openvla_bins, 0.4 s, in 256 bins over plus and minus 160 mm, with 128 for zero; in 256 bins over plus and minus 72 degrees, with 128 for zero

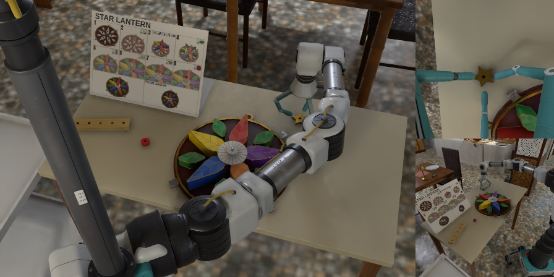R 312 -62 1705, 4 63 78, -64 62 -46, 46, tips 0 -29 167, 26 15 167, -26 14 167. Base. Camera 1304, -4 -63 -78

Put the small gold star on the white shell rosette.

129 136 137 128 128 128 67 128 128 128 128 128 128 128 128 128 128 128 128
